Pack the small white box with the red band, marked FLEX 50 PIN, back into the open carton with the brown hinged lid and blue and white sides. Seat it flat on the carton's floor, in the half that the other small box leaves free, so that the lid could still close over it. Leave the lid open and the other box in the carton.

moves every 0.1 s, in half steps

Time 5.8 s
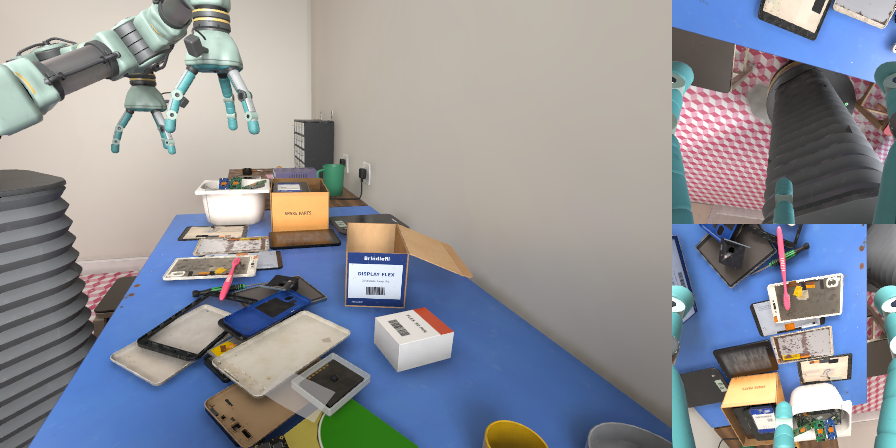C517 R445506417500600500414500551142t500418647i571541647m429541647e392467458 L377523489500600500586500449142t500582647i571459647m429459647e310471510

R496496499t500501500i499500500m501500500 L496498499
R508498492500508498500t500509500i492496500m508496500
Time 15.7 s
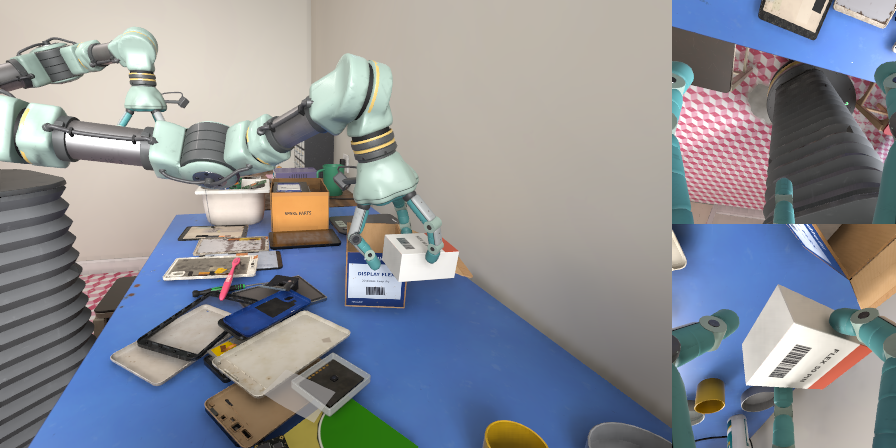C517 R523548379533594505592467519080t500452646i542524646m458524646e444517404 L377524489500600500586500449142t500582647i571459647m429459647e310471510

R462448635514522503500m508500499
R462460635514520503500i492499499
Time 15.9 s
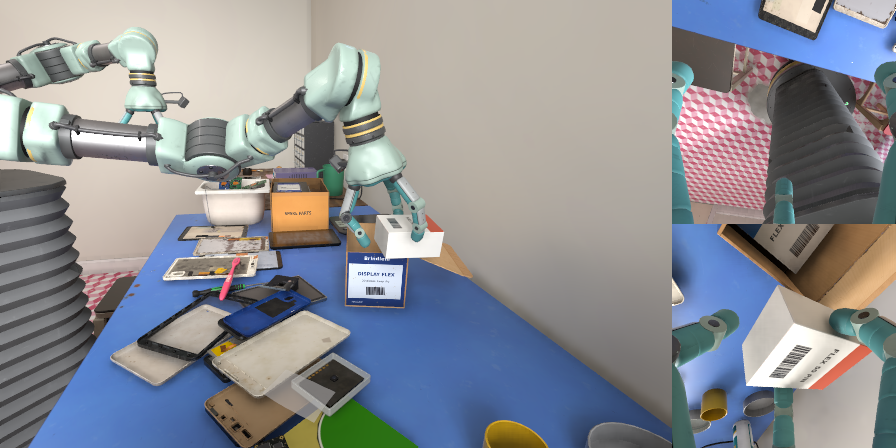C517 R520544390532595507594467512080t500452646i542524646m458524646e442516412 L377524489500600500586500449142t500582647i571459647m429459647e310471510

R462470633514520503500
R464482625512518503500
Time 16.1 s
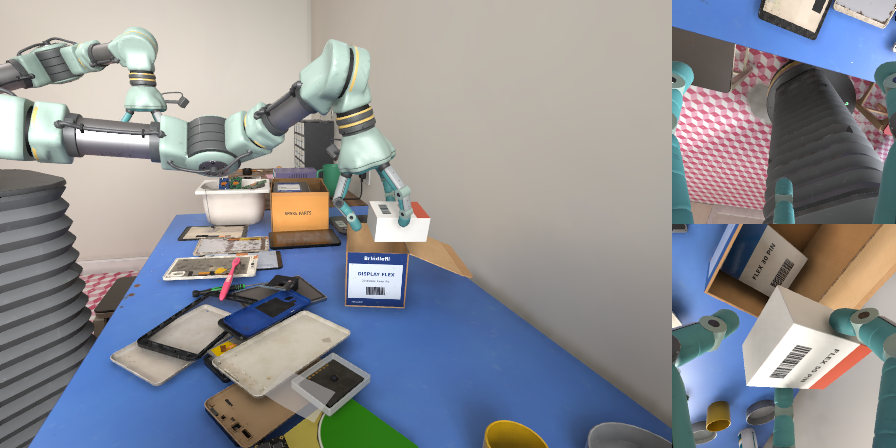C517 R517541401532594508594468505080t500452646i542524646m458524646e439515419 L377523489500600500586500449142t500582647i571459647m429459647e310471510

R467490614512518503500i491500499
R472500598510514502500
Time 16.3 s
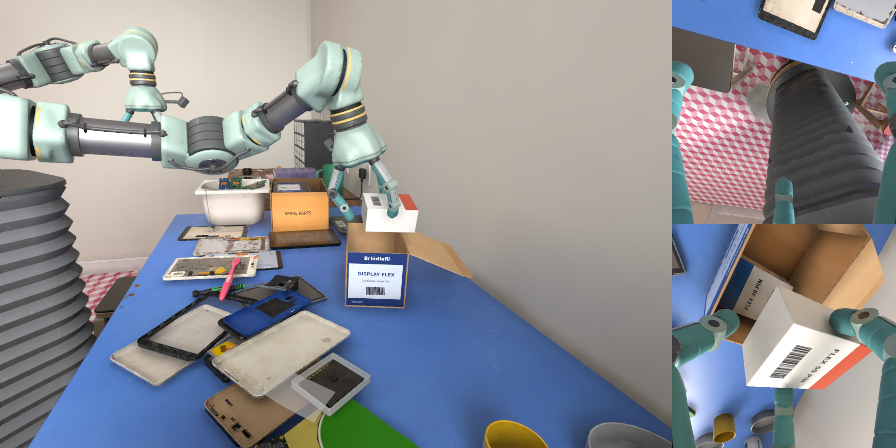C517 R515541411532594510595468500080t500452646i542524646m458524646e436516425 L377523489500600500586500449142t500582647i571459647m429459647e310471510

R476506583508512502500m509499500
R480510565506510501500
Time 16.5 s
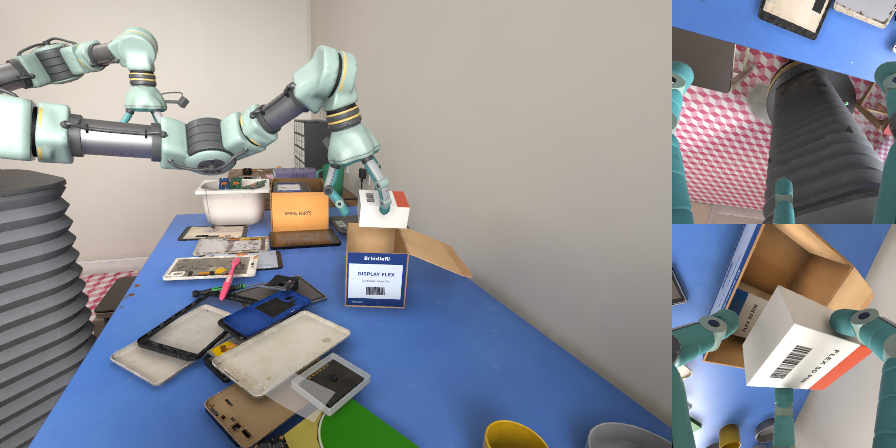C517 R514541417531594511595469496080t500452646i541524646m458524646e434517429 L377523489500600500586500449142t500582647i571459647m429459647e310471510

R483510548504508501500i491499500
R488506528
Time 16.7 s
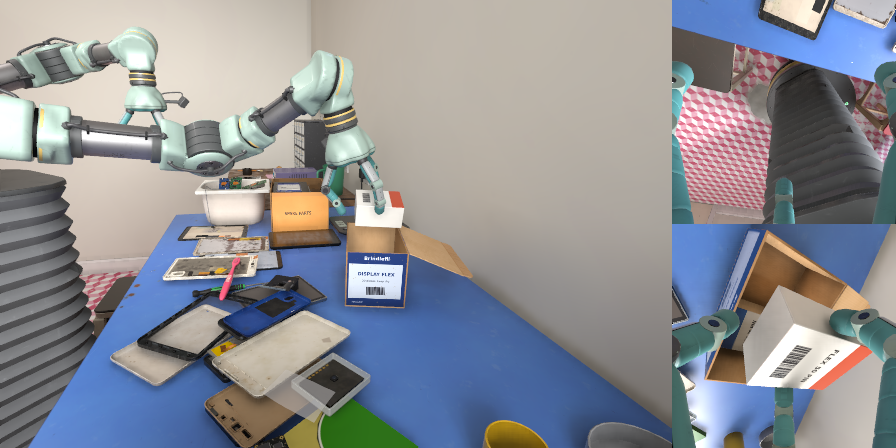C517 R512542423531594511595470492080t500452646i541524647m458524647e432518431 L377523489500600500586500449142t500582647i571459647m429459647e310471510

R493500513m510498499
Ri491498499
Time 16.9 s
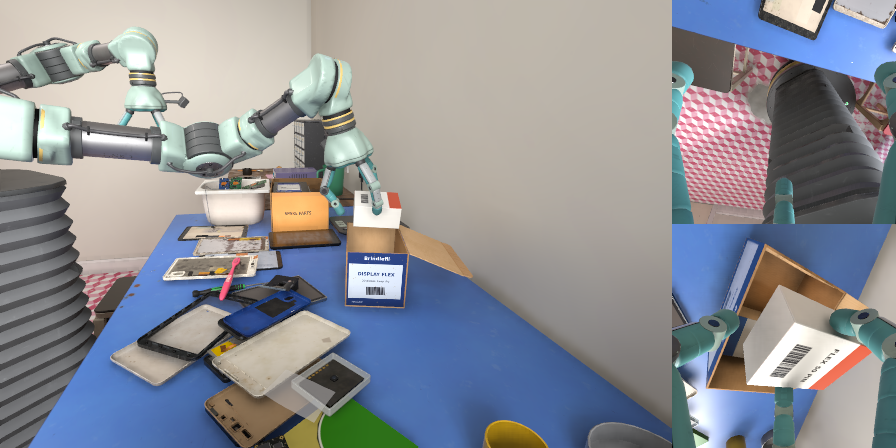C517 R512543425531594511595470491080t500452646i542524647m458524647e432519432 L377523489500600500586500449142t500582647i571459647m429459647e310471510

hold
hold
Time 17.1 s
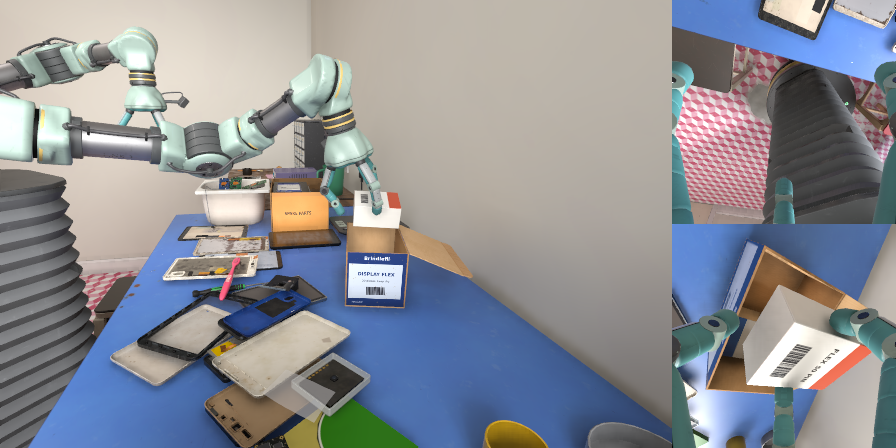C517 R512543425531594511595470492080t500452646i542524647m458524647e432519432 L377523489500600500586500449142t500582647i571459647m429459647e310471510

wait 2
Rm510498499
R498494498i490498498
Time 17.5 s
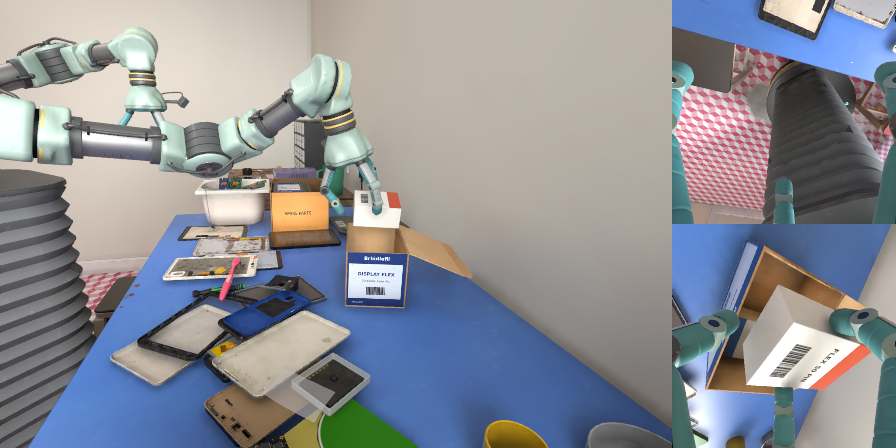C517 R512543425531594511595470492080t500452646i542524647m458524647e432519432 L377523489500600500586500449142t500582647i571459647m429459647e310471510

hold
hold
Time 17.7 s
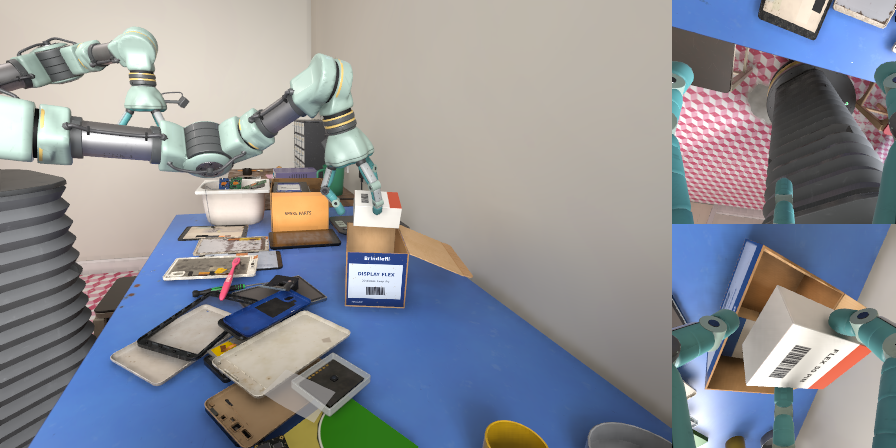C517 R512543425531594511595470492079t500452646i541523646m458524647e432518432 L377523489500600500586500449142t500582647i571459647m429459647e310471510

Rm511498498
hold
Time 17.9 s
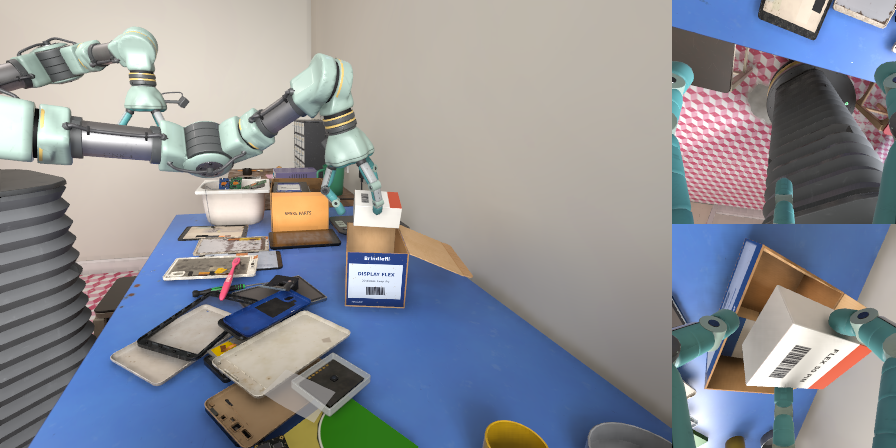C517 R512543425531594511595470492079t500452646i542523646m458524647e432518432 L377523489500600500586500449142t500582647i571459647m429459647e310471510

hold
hold
R490508500501500496500
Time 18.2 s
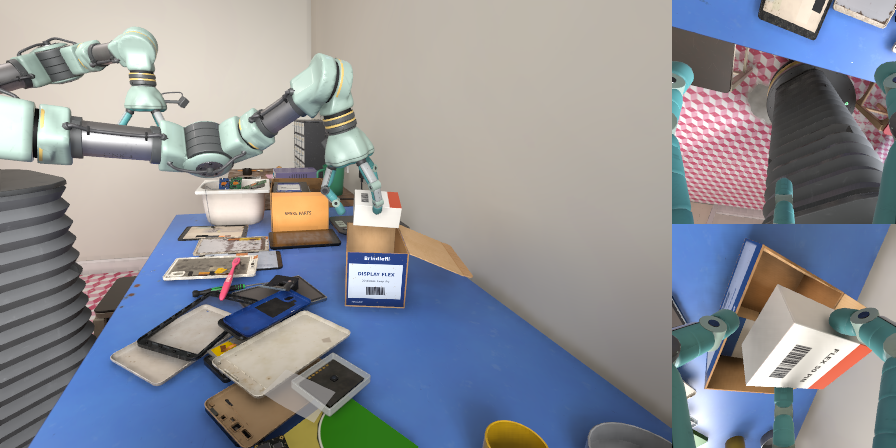C517 R512543425531594511595470492079t500452646i542524646m459523646e432518432 L377523489500600500586500449142t500582647i571459647m429459647e310471510

R485522501502500492500
R487540501502500492500
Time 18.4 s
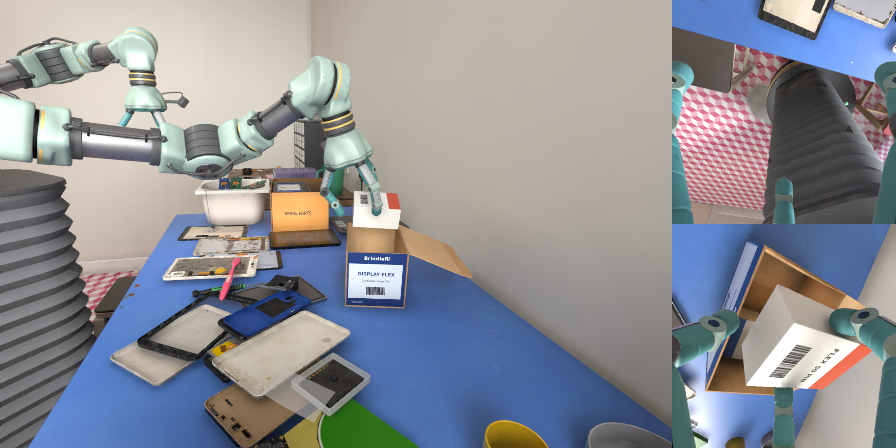C517 R511544425532594512594468491079t500452646i542524646m459523646e431521433 L377523489500600500586500449142t500582647i571459647m429459647e310471510

R492552500i489499499m511499499
R494558499
